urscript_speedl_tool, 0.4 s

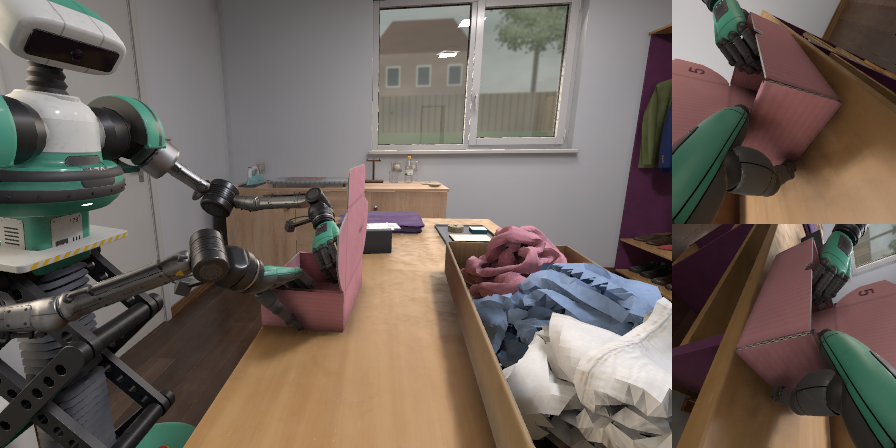R -74 314 611, 50 87 0, 28 -15 95, 8, tips 15 44 125, 21 66 124, 4 69 124, -12 71 122, -27 73 109. L -1 314 851, 44 87 -22, 23 12 97, 7, tips 17 -46 122, 21 -68 124, 4 -69 125, -13 -70 122, -28 -89 109. Base. Camera 1131, 0 21 98, 100 1 0

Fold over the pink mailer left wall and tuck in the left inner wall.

speedl(in_tool([-0.022, 0.002, -0.048, -0.02, 0.01, -0.02]), a=5) # right
rq_move(186) # right
set_thumb([-0.001, -0.039, 0.000]) # right
set_index([0.000, 0.023, 0.001]) # right
set_middle([0.000, 0.022, 0.001]) # right
set_ring([0.000, 0.020, 0.000]) # right
set_little([0.001, 0.016, 0.000]) # right
speedl(in_tool([0.006, -0.013, -0.007, -0.03, -0.01, 0.03]), a=5) # left
rq_move(185) # left
set_thumb([-0.003, 0.042, 0.002]) # left
set_index([0.000, -0.024, 0.001]) # left
set_middle([0.000, -0.017, 0.000]) # left
set_ring([0.000, -0.016, 0.000]) # left
set_little([0.001, -0.017, -0.007]) # left
set_base([0.000, 0.000, 0.000])
